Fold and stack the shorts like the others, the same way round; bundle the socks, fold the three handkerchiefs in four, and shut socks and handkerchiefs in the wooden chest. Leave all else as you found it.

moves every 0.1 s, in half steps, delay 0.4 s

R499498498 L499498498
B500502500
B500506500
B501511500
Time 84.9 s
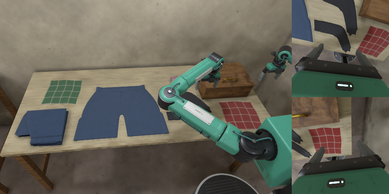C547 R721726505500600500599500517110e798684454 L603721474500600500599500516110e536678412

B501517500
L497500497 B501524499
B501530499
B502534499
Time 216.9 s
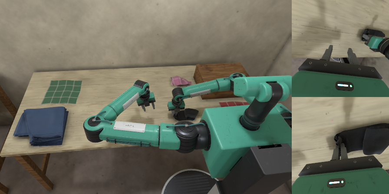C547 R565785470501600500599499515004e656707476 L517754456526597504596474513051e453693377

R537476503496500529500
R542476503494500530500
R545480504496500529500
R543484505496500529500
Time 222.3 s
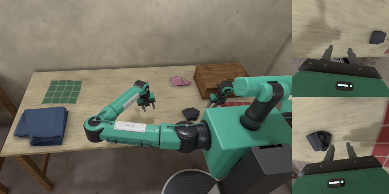C547 R628774478474597497596526514040e732702462 L517754456526597504596474513051e453693376

R570452493501500487500
R572452492501498487500
R573454494501500487500e533468464 Le500500504
R574454493501500485500
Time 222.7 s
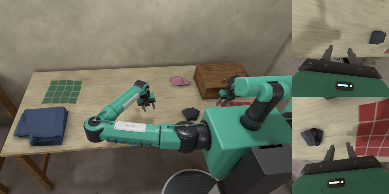C547 R643762476484599498598516514040e742694455 L517754456526597504596474513051e453693376

R570458493501500487500
R543472494501500491500
hold
hold
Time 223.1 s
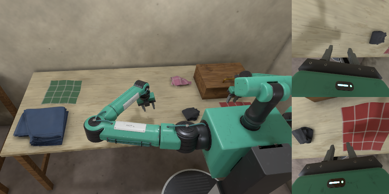C547 R661751475495600500599505514040e752687445 L517755456526597504596474513051e453693376

hold
hold
hold
B499497499
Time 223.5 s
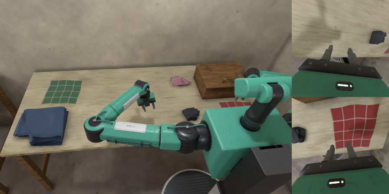C547 R668746474500600500599500515040e755685441 L517754456526597504596474513051e453693376

B497488497
B494476495
B490463492
B487453490
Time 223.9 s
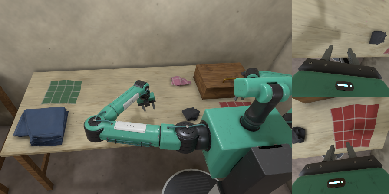C547 R668747474500600500599500514040e755685441 L517754456526597504596474513051e453693377

B485446488
B483442487
R499498498 B483440486
B483441486
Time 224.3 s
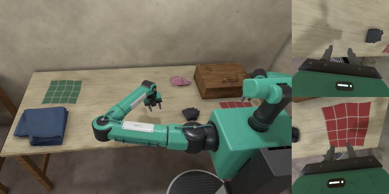C547 R686747471500600500599500512040e773685436 L534754456526597503596474511051e469693378

B484445487
B486451489
B489459491
B492470493
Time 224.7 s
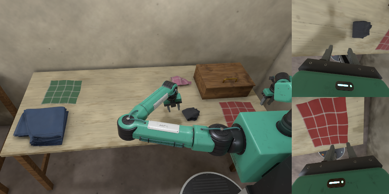C547 R717747464500600500600500508040e802685425 L565754455526597502596474507051e496693380

B495483496
hold
hold
hold
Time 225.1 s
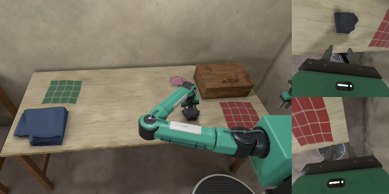C547 R738747458500600500600500505040e819685418 L586754453525597501597475505051e512693380

hold
hold
hold
hold
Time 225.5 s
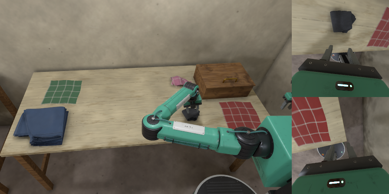C547 R740747457500600500600500505040e824685416 L587755453526597501596474504051e517693380

hold
R484506515503500501500 L539500513503498503496
R470512529506500500497 L579500528507498506493
R467516536506500500500 L593502537507498508500
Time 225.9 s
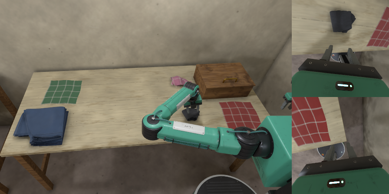C547 R741747457500600500600500505040e824685416 L588754453526597501597474504051e517693380

R467518536507500502500 L589504537507498508500
R467516532507500502500 L585504532507498508500
R469516531508500499497 L582506529507496508495e551506594
R470516533509500501500 L579508532507496508500
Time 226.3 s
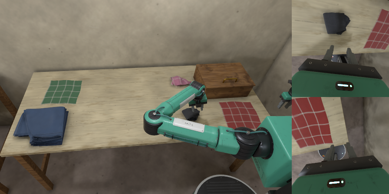C547 R735749463500600503600499505037e820686422 L601755458522597505597478505044e521695393

R471518535507500502500 L575508533509498507497
R474518533507500502500 L570510533507498508500
R475518531509500501497 L566510533507498508497
R477518530 L562510532510498509500
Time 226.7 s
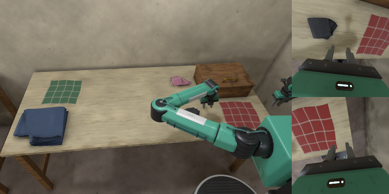C547 R728753470500600508600500505034e814688430 L618757466515598510599484506039e531697413

R481520533506500500500 L557510532509496507497
R482520532509500501500 L553512531507496508500
R486520531509500501500 L548514531507498508500
R488520530506500500500 L546512532507498506500
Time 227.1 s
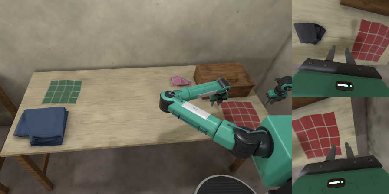C547 R724757477500599512600500505031e810689434 L631759473510598515599489507033e540699425

R488522530504500500500e480508516 L542514531
R490522530504500500500e480506516 L540518532503500501500
R490522530504500500500 L539520530503502503500
R490524530504500500500 L537522531
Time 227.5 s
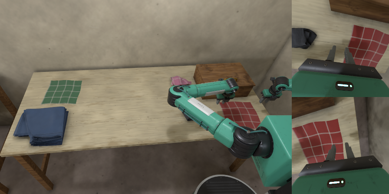C547 R720762484499598517600500505031e805692438 L642762481503598521600495508030e553701437

R491522531504500500500 L536520533503500501500
R492524529504500500500 L532526533503498501500
R491526527504500500500 L529526532503500503500
R493526526504500500500 L525528531503500503500
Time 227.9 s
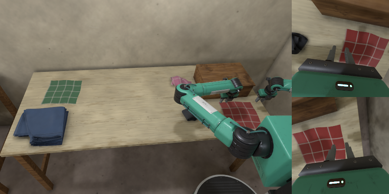C547 R717768492499598520600500505031e800694442 L652767489501597523600497508030e565704445

R494526528504500500500 L523530532
R493526526504500500500 L519532533503500501500
R494526524504500499500 L516530530503500503500
R497514514504500499500 L508518516
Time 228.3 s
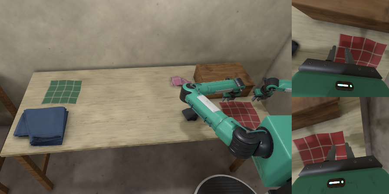C547 R716773498499597523600500505031e798697444 L658772495499597524600499508030e572706448

R497502503
hold
hold
hold
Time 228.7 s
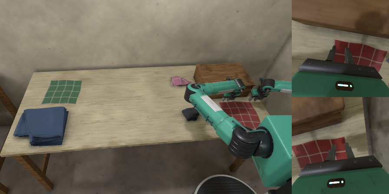C547 R715779504499597525600500505031e794700446 L662779503497597525600500509030e580710451

L500498500
hold
R497498499
hold
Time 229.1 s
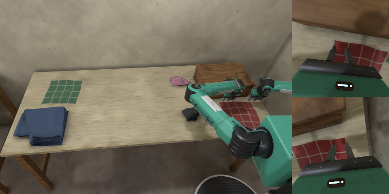C547 R715779504499597526600500505031e794701446 L662779503497597526600500509030e581710451

hold
hold
R499516503 L493514505
R500532504 L489532511
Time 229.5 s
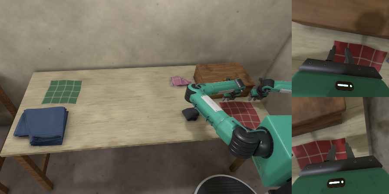C547 R714779504499597526600500505031e794701446 L662779503497597526600500509030e581710451

R500536504 L489536511
R499528503 L492528507
R497522499 L496522501
R499518498 L499520498
R499516498 L499516498
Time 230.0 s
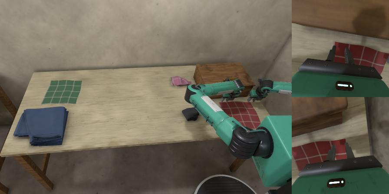C547 R714784505499597526600500505031e792703446 L661784505497597525600500509030e581712450

R499514498 L499514498
R499510498 L499510498
R499506498 L499506498
R499506498500500500497
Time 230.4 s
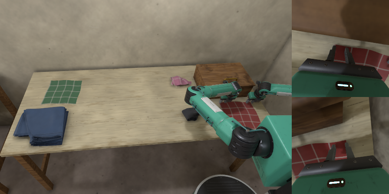C547 R714789505499597526600500505031e791706447 L660789505497597525600500509030e582715450

hold
hold
hold
hold
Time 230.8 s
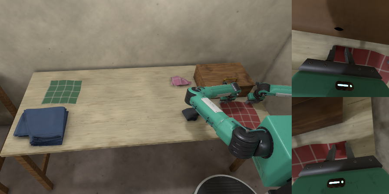C547 R714791505499597526600500505031e791707447 L660790505497597526600500509030e582715450

R497504497500500500497 L504506499499500498496
R495506498500500500493 L506506498499500498490
R493506498 L507506497
R493506498500500500496 L507506497500500500497
R492506497 L508506499
R494506496500500500495 L506506500500500500495
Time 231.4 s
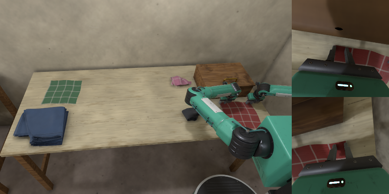C547 R714791505499597526600500505021e790707447 L660790505498597526600500509020e582715450

R494506496 L506506498
R495506498497498499497 L506506498499500498497
R495506498
R495506498500500500497 L503506497500500500497
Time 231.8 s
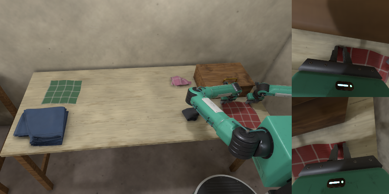C547 R713791505499596526600500505017e790707447 L662790506497597526600500509018e583716450

R495506498 L503506497
R497506497500500500495 L501506497500500500495
L501506497
R499504498 L501504497
